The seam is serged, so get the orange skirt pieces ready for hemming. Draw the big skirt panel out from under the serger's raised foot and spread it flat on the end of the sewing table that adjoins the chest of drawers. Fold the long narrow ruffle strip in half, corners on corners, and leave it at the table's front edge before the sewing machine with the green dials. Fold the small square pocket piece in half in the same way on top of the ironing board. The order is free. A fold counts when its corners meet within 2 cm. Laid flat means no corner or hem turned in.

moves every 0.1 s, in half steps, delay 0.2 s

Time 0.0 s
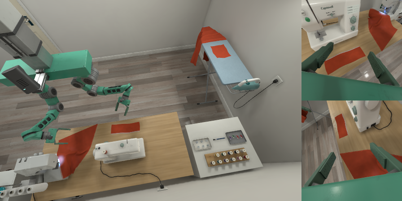C562 R312772313570571510501514401104e253778385 L417780369465556425415514550104e346762425

hold
B497498500
B490491500
B479482500
B469473500
B461466500
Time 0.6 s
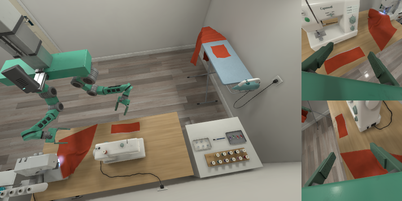C562 R310772315570571510501514401104e252778387 L415779370465556425415514550104e345762426

B455461500
B451458500
B450457500
B452458500
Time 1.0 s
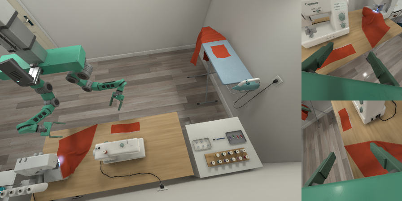C562 R293772329570571510501514401104e237778399 L398779385465556425415514550104e330762439

B456462500
B462468500
B471475500
B481484500
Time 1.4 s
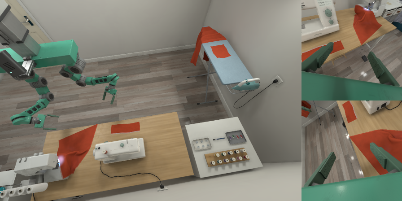C562 R271772348570571510501514401104e213778420 L376780403465556425414514550104e306762459

B491493500
hold
hold
hold
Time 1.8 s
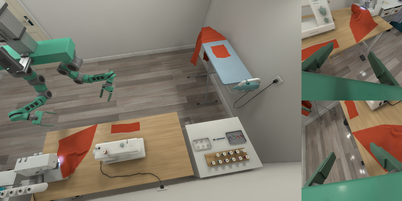C562 R267772352570571510501514401104e208778425 L371780408465556425414514550104e301762464

hold
hold
hold
R502504504511512499460 L501502496500500503460
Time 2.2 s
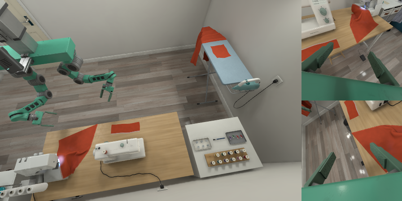C562 R267772352570571510501514401104e208778424 L372780407465556425415514550104e301762464

R505506510524524500460 L502504491500498506460
R505512512541542502460 L502508486500496508460
R502514513553552504500 L499512480500494508500
R496518513564564504500 L496514472501494511460
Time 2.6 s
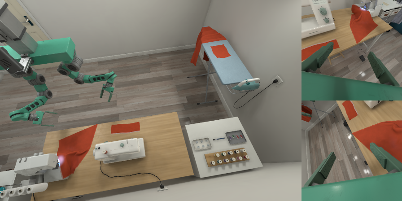C562 R268773354571570510487527405104e208778427 L372780406464555424414511549099e302762464

R495518514571572502460 L494516471501492511460
R495518514574574502460 L496518469502492513460
R496518513577574502500 L497520470501490511462
R496518510575574500500 L498520469501490511500
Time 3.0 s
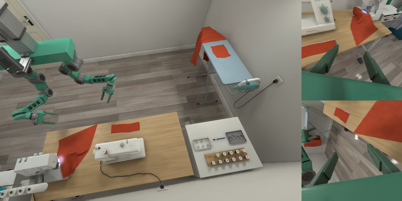C562 R267777356574567508449563441077e206779433 L371783401464552423411504545064e302764465

R495518509575574500500 L500522470501490511500
R493516510576574499500 L500522470502490510500
R495516509576572499500 L501522472502490510500
R495516509578572497500 L500522470503490508500
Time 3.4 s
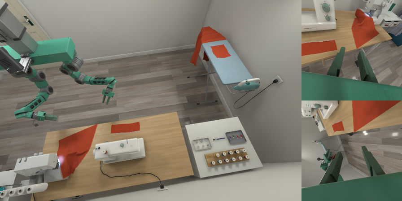C562 R266780358577564504436576507055e205778441 L371787395465550421408497539035e302766466

R493516507578572497500 L503526470503490508500
R493516507576572496500 L503526470502490507500
R493516505575570495500 L504526471502488507500
R493514505575570492500 L503526473503488506500
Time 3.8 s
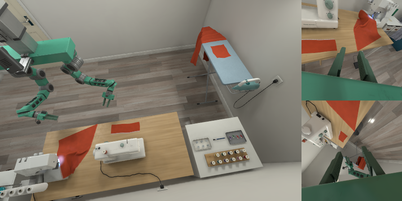C562 R265783360579562499457556570055e204777448 L371792389467550420406491533035e302768468

R492514503576570490500 L506526473503488506500
R490514505576570490500 L506528473502490504500
R490514505574568489500 L506528473503490503500
R489514503576570488500 L506530473503488503500
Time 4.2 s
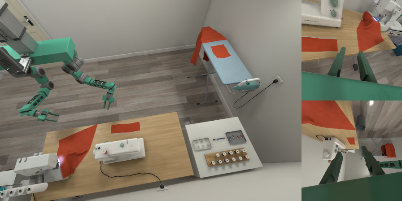C562 R263786360580560493494519598055e203776454 L372797384470550419404487527035e302768469

R489514503574570486500 L506530476503488503500
R487514502576570485500 L509532475504488501500
R487512502573568482500 L509530475504488501500
R487512499574568481500 L509530475503488500500
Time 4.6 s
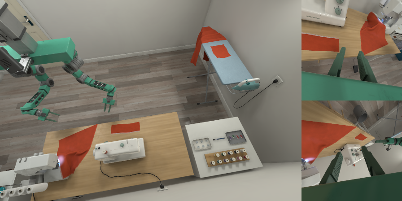C562 R261789361580558485543463583055e203773463 L373803378476551418403485519035e303770470

R486512501573568479500 L507530477503488500500
R483512501571568478500 L509532478504490498500
R483512501570568477500e500496535 L509532478503490497500e503502503
R483512501570568477500 L509530478503490497500
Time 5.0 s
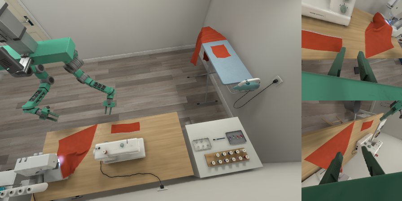C562 R258791361579557476562427530055e203770469 L375809374482553417402484511035e303771471

R483510501569568474500 L509530478504488496500
R480508501568568472500 L510528480504488496500
R480510501565568470500 L509530481503490494500
R479510500565570467500 L509530481503490494500
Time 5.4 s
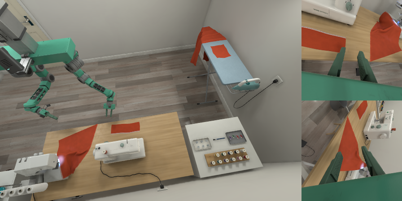C562 R255793361575557468548419467055e203768476 L377815369489556418401487504035e304771473

R477508501565570467500 L509528481501490493500
R477508501563568466500 L509528481501490493500
R477508501560568463500 L509528484501490493500
R476508503559568462500 L510526482502492491500
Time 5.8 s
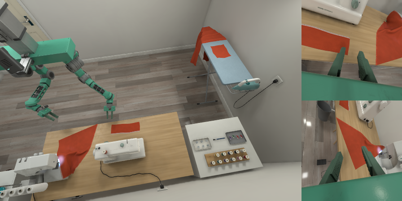C562 R250795361571557459505438422055e203763482 L379821366497557418400491497035e305772474

R475506501557566460500 L509524484501492490500
R475504501553562462500 L508522483501492490500
R477504501545556465500 L506518487501492493500
R482504502535544473500 L507514490501494493500
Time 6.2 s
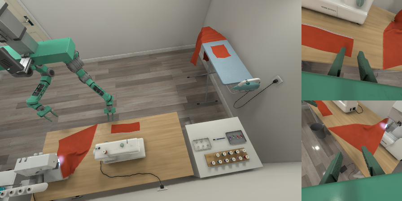C562 R246796362565557450456476414055e204761488 L380826362505557418400497492035e306773474

R489502501526532477500 L504510493
R493500499514518488500 L501506496500498497500
hold
hold
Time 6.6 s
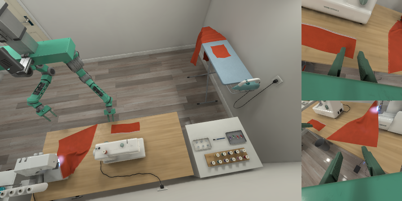C562 R243796362562557446434500425055e205761491 L381828361509557419401500489035e307774475

R501500501500500500500
hold
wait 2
L504518466500504500500
L508536434500506500500
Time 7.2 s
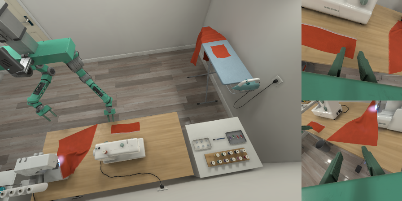C562 R243796362562557446434500425055e205761491 L381828361509557419401500489035e307773475

L511544416500506500500
L509542427500504500500
L504546450500504500500
L503546467
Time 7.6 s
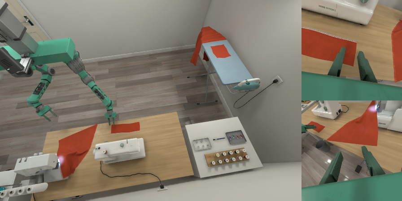C562 R243796362562557446434500425055e205761491 L383834349507557418400500492035e316777467

L502542486
L500536494
L499524501
hold
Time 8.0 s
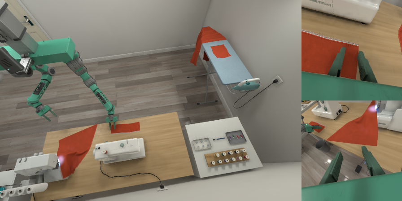C562 R243796362562557446434500425055e205761491 L384842343505557418400500494035e320778463

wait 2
L497506503501500501490
L497508503501500501490
L499508501501500501490
hold
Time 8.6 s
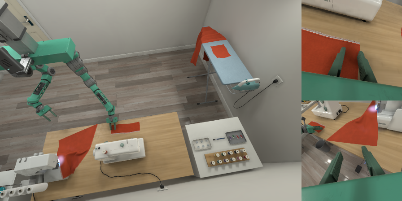C562 R243796362562557446434500425055e205761491 L384844343505557418400500493034e320779462

L497508503
L496508504501502501490
L496508504501502501490
L497510503503500500490
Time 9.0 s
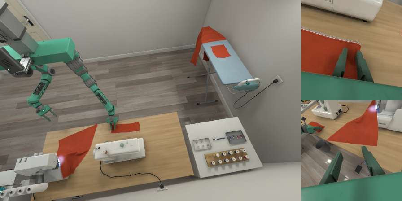C562 R243796362562557446434500425055e205761491 L384844343506557418400500493024e321779462

L496508502503500500492
L494508503501500501494
L496508504501500501495
hold
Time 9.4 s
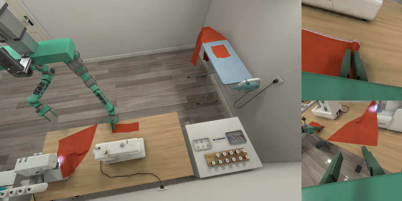C562 R243796362562557446434500425055e205761491 L384844343505557418400500494008e321779462

L496506504
L496504504
L497492503
L499476501500500500500
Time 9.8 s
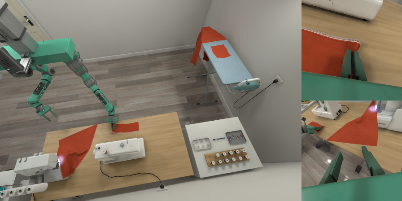C562 R243796362562557446434500425055e205761491 L384844343505557418400500493006e321779462

L501454501
L504440501
L506424500
L506414500
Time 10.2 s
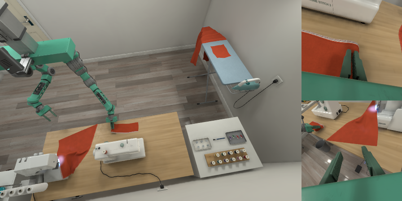C562 R243796362562557446434500425055e205761491 L384837343506557418400500493006e319777464

L506398500499502501500
L506390500
L504380498497500500500
L501378499
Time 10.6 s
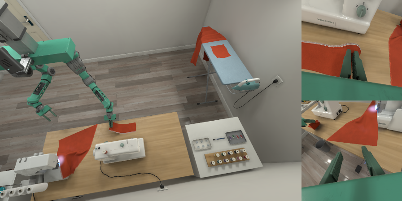C562 R243796362562557446434500425055e205761491 L385822343505557418400500494006e318775465

L494378497497500500500
L490378496494500500500
L486382495494500500500
L483384495494500500500
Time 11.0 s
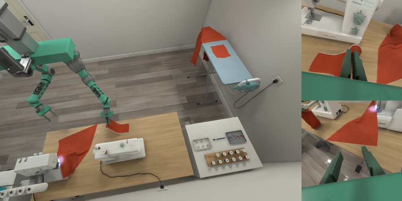C562 R243796362562557446434500425055e205761491 L385798343506555417400500493006e318772465

L483394495494500500500
L484404497494498500500
L487420496
L491434498497500500500
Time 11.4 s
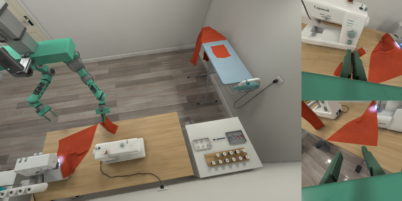C562 R243796362562557446434500425055e205761491 L381777342506552415400500493006e318769465

L496462499
L497486500
hold
hold
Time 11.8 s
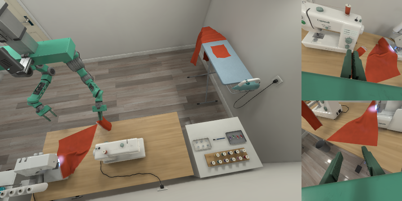C562 R243796362562557446434500425055e205761491 L380766342506551414400500492005e319767464

hold
L523508502
L545518503
L571528505
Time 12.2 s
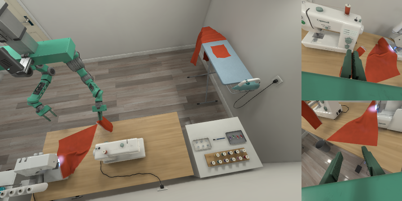C562 R243796362562557446434500425055e205761491 L381766342506551414400500493005e319767464

L581532506501498499500
L588536507e537508468
Re500504500 L592538508503498500500e544508467
L595542508503500500500
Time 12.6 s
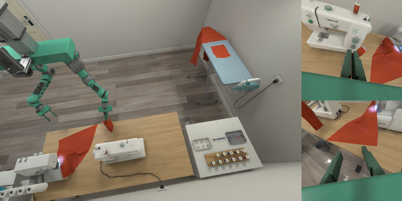C562 R243796362562557446434500425055e205761491 L393771343506551414400500492005e323767460

L591544507
L585556507504500498500
L580562507
L577568507504498498500
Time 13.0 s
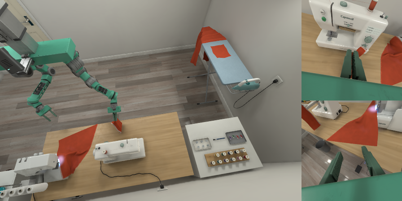C562 R243796362562557446434500425055e205761491 L413781345506553415400500493005e334768452

L573572506503498500500
L570576506504498501500
L567576506
L563572505504498498500
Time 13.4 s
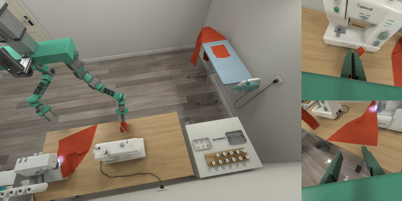C562 R243796362562557446434500425055e205761491 L427795346506555417400500492005e343768448

L555566504504498498500
L545554503
L537544504503500500500
L523526502
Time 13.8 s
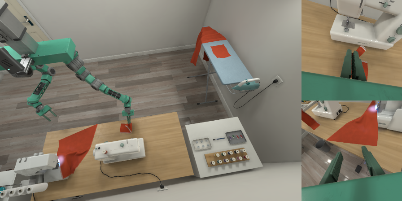C562 R243796362562557446434500425055e205761491 L438808347507557418400500492005e351767445

hold
L500502500
hold
hold
